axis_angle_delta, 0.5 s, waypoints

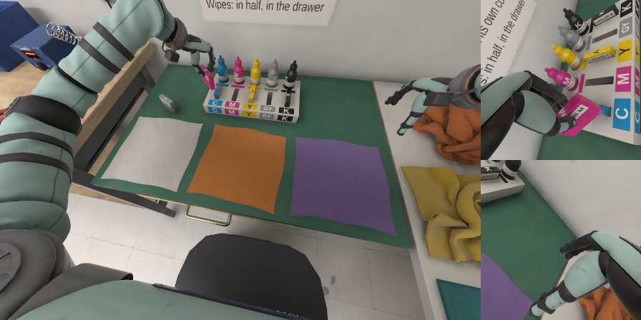R 520 -291 942, 0 0 -100, 100 0 0, 81, tips 13 -8 104, 18 86 105, 3 86 105. L 651 214 928, 8 5 -100, -72 70 -2, 10, tips 13 -27 104, 19 -49 106, 3 -51 105. Base. Head 10 48. Camera 196 13 1242, 45 12 -89, 17 -98 -4

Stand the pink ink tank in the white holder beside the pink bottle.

right position: 0.0 0.0 0.0; gripper: 8.0; thumb: 0.0 0.0 0.0; index: 0.0 0.0 0.0; middle: 0.0 0.0 0.0
left position: 0.5 -5.4 -0.8; rotation: -0.02 -0.01 -1.00 32.5; gripper: 0.0; thumb: 0.1 -1.3 -0.4; index: -0.1 0.9 -0.3; middle: 0.0 0.4 -0.1
